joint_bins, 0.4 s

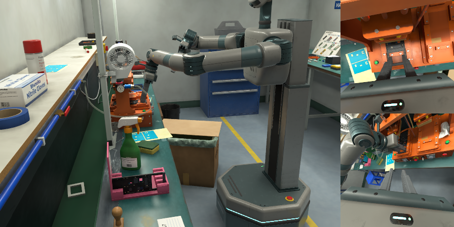R joints 80 59 -68 138 70 -62 94, 546 -134 276, 51 55 -66, 0 -77 -64, 31. L joints 86 8 -88 75 69 -84 67, 744 -34 128, 31 0 -95, -1 -100 0, 35. Torso joints 628. Base. Camera 784 1659 632, -11 -94 -33, -99 13 -3

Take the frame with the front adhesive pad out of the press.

128 128 128 128 128 128 128 61 135 132 128 144 134 122 138 83 128 128 128 128
